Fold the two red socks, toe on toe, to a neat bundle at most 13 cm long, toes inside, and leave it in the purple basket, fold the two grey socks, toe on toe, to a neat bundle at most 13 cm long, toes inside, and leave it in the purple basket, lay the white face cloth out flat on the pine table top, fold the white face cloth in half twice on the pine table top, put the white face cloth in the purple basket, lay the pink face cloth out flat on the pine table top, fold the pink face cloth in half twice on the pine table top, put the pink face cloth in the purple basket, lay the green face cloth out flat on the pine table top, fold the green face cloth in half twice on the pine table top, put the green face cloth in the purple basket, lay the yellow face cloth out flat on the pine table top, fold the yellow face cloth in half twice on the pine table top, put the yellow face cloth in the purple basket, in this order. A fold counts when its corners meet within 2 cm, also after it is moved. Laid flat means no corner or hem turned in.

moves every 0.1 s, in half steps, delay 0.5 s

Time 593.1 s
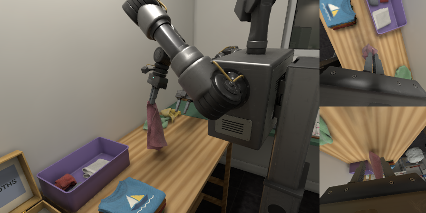C522 R524626529463574444585502447044e609553579 L486588472469594485456500590005e485489434

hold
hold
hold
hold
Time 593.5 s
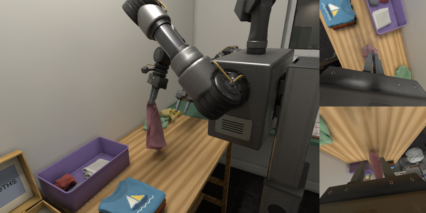C522 R524626529463574444585502447044e609553579 L486588472469594485456500590005e485489434

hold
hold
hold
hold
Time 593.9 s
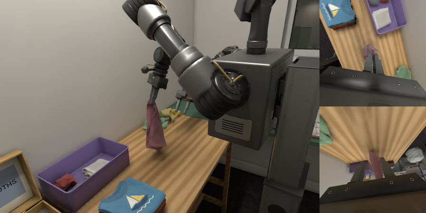C522 R524626529463574444585502447044e609553579 L486588472469594485456500590005e485489434

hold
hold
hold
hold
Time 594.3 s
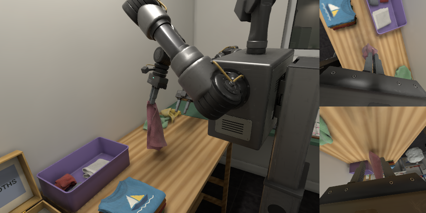C522 R524626529463574444585502447044e609553579 L486588472469594485456500590005e485489434

R500500498498500500500 L500500500500512500500
R498500496 L498500500500524500500
R498500496498500500500 L498498498500530500500
R498498496498500502500 L500498498500532500500
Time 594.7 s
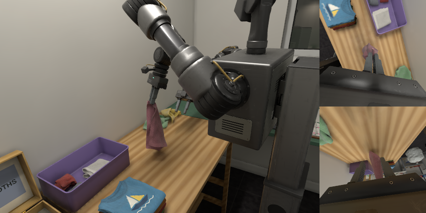C522 R524626529463574444585502447044e609553579 L486588472469594485456500590005e485489434

R498498496 L500498498500532500500
R496500496496500500500 L500500500500532500500e499492484
R496500494496500500500 L500500500500532500500
R496500494 L500500500500532500500
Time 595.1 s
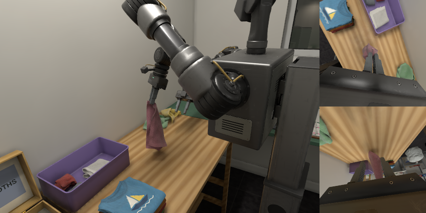C522 R524626529463574444585502447044e609554579 L486588472468594488465500594005e485489434

R496500494498500502500 L500498498500532500500
R496500494 L500498498500532498500
R496500494498500500500 L500498496500532498500
R496500492496498500500 L498498498500532500500
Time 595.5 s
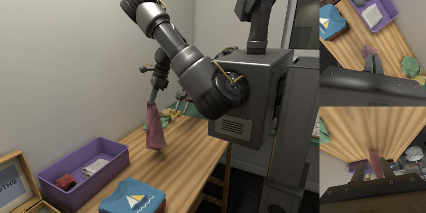C522 R524626528463573442585501447044e609554579 L486588472466594495486500599005e484488431

R496500492 L498498498500532500500
R496500494 L500500498500532500500
R496500494498500502500 L500500498500532500500e489496480
R496500494 L500500498500532500500
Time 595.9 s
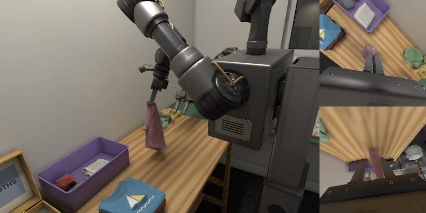C522 R523626527462571441585501447044e609555579 L486587472466594503508500600005e482487427

R494500494498500502500 L500498500500532500500
R492500492498500500500 L500500500500534500500
R492500490496500500500 L500500500500536500500
R492500490 L498500500500536500500
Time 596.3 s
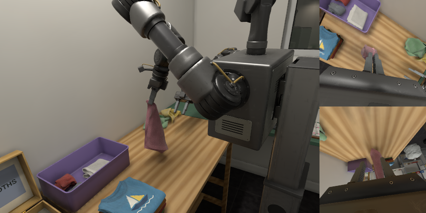C522 R522626526463570440585500447044e608556579 L485587471468594510530500595005e479487423

R494500490498500502500 L500500500500536500500
R494498488e496496498 L500500500500534500500
R494498488498500502500 L500500500500534500500
R492500490498500502500 L500500500500534500500e479510469
